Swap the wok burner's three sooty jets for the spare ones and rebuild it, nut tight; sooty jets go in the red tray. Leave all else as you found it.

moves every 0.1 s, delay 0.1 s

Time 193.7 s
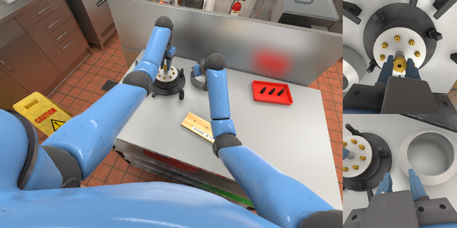C559 R536644404485580558597500525039e553628296 L495647417500600500410500543029e474595340

L500504499
L500504500
L500503500
hold
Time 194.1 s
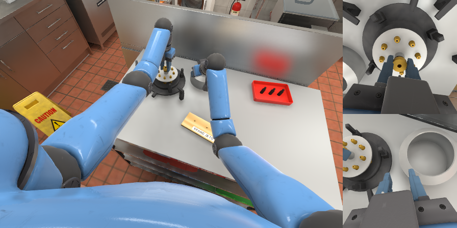C559 R536644404485580558597500525039e553628296 L495649416500600500410500543029e474595339

hold
hold
hold
L500500500500507500500
L500500500500514500500
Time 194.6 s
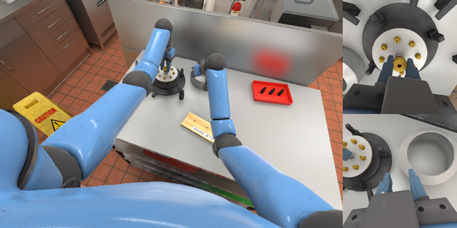C559 R536644404485580558597500525039e553628296 L495649416500600500410500544029e474595340

L500500500500516500500
L500500500500519500500
L500500500500532500500
L500500500500546500500
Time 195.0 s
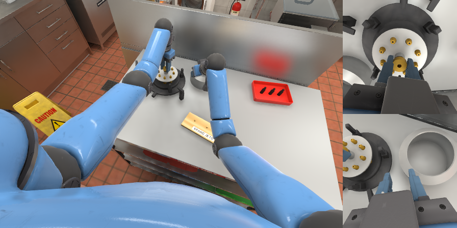C559 R536644404485580558597500525039e553628296 L495649417500600500427500569029e475595340

L500500500500552499500
L501500499500553499500
L501500499501553500500
L501500499500553499500
